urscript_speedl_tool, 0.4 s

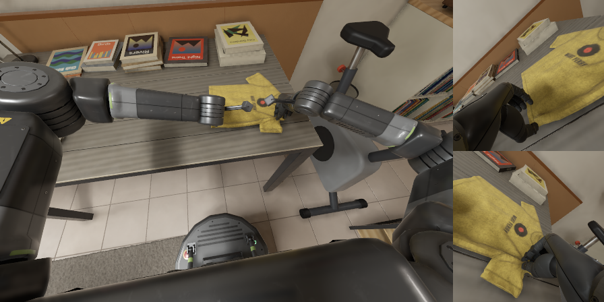R 208 467 412, 0 100 3, 3 -3 100, 0, tips 16 43 125, 22 54 127, 3 49 126, -13 47 122, -28 49 110. L -42 465 402, -2 99 13, 14 14 -98, 38, tips 14 -19 124, 23 -73 127, 2 -72 126, -13 -71 122, -28 -74 109. Base. Head -9 52. Camera 1245, 0 88 48, 100 0 0

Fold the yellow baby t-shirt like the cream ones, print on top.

speedl(in_tool([0.000, 0.000, 0.000, 0.00, 0.00, 0.00]), a=5) # right
rq_move(255) # right
set_thumb([0.000, 0.000, 0.000]) # right
set_index([0.000, 0.000, 0.000]) # right
set_middle([0.000, 0.000, 0.000]) # right
set_ring([0.000, 0.000, 0.000]) # right
set_little([0.000, 0.000, 0.000]) # right
speedl(in_tool([0.009, 0.001, 0.004, -0.18, 0.00, 0.00]), a=5) # left
rq_move(144) # left
set_thumb([0.002, -0.002, 0.000]) # left
set_index([-0.003, 0.000, -0.001]) # left
set_middle([0.006, -0.001, -0.001]) # left
set_ring([0.000, -0.008, -0.002]) # left
set_little([0.001, -0.002, 0.000]) # left
set_base([0.000, 0.000, 0.000])
set_head([0.00, 0.00])
